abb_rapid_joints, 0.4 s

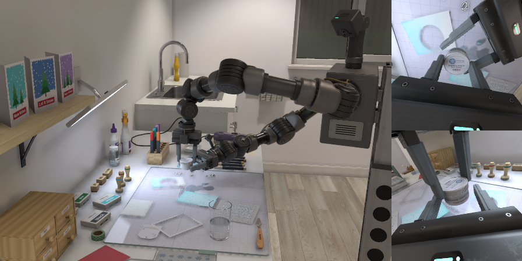R joints 46 -16 -63 48 -4 1 -147, 628 290 853, 51 85 -10, 86 -51 0, 70. L joints 105 23 -127 72 -65 23 -122, 630 293 881, 0 0 -100, -99 -16 0, 53. Torso joints 680. Camera -10 1720 1438, 37 -89 -27, -92 -39 1
T_ROB_R: MoveAbsJ [46.0,-15.7,-62.8,48.0,-4.3,1.1,-146.8], vmax, fine, tool0;
T_ROB_R: g_MoveTo 69.8;
T_ROB_L: MoveAbsJ [105.3,23.3,-127.1,72.0,-64.5,22.6,-121.8], vmax, fine, tool0;
T_ROB_L: g_MoveTo 53.3;
Set_torso [680.1];

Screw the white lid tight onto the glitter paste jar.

T_ROB_R: MoveAbsJ [45.4,-13.5,-62.9,52.0,-5.2,-0.3,-146.4], vmax, fine, tool0;
T_ROB_L: MoveAbsJ [104.6,24.0,-127.1,70.0,-64.4,22.6,-120.4], vmax, fine, tool0;
T_ROB_L: g_MoveTo 44.2;
